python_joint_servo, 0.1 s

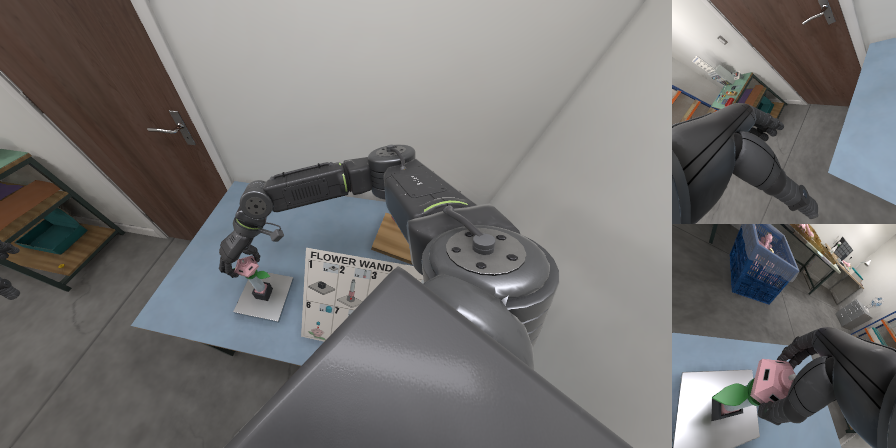R joints 66 44 -85 100 91 -50 -36, 473 -78 213, 1 0 -100, 10 100 0, 48, tips 13 7 105, 20 68 105, 5 68 105, -8 36 47, -18 35 42. L joints 114 49 -110 105 73 -65 61, 575 198 425, 0 0 -100, -100 0 0, 81, tips 13 10 103, 18 -89 104, 3 -90 105, -11 -90 102, -24 -88 86. Torso joints 837. Base. Head -44 51. Camera 109 -53 741, 44 -44 -78, -70 -72 0
right.servo_j([1.158, 0.762, -1.485, 1.749, 1.596, -0.867, -0.630])
right.gripper.move(0.048)
right.move_thumb(0.013, 0.007, 0.105)
right.move_index(0.020, 0.068, 0.105)
right.move_middle(0.005, 0.068, 0.105)
right.move_ring(-0.008, 0.036, 0.047)
right.move_little(-0.018, 0.035, 0.042)
left.servo_j([1.995, 0.857, -1.912, 1.836, 1.272, -1.129, 1.072])
left.gripper.move(0.081)
left.move_thumb(0.013, 0.010, 0.103)
left.move_index(0.018, -0.089, 0.104)
left.move_middle(0.003, -0.090, 0.105)
left.move_ring(-0.011, -0.090, 0.102)
left.move_little(-0.024, -0.088, 0.086)
torso.move(0.837)
base.move(0.000, 0.000, 0.000)
head.move(-0.774, 0.897)

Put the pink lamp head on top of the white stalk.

right.servo_j([1.158, 0.786, -1.503, 1.808, 1.450, -0.807, -0.381])
right.gripper.move(0.033)
right.move_thumb(0.013, 0.028, 0.102)
right.move_index(0.018, 0.057, 0.104)
right.move_middle(0.005, 0.058, 0.103)
right.move_ring(-0.009, 0.036, 0.046)
